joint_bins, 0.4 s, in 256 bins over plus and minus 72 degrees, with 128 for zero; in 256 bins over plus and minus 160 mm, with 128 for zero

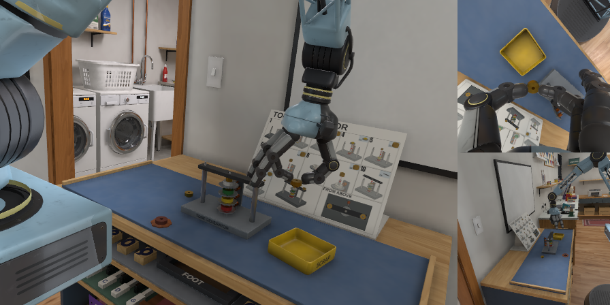R joints 60 34 47 112 -28 52 -122, 598 -214 169, -5 7 -100, -56 82 8, 18, tips 0 -22 158, 30 95 176, 0 19 161, -30 95 176. Torso joints 522. Camera -99 -438 411, 84 48 -26, 52 -85 9

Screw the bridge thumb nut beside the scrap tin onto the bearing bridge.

126 133 145 129 112 139 77 5 128 128 128 128 128 128 128 128 128 128 128 128 128
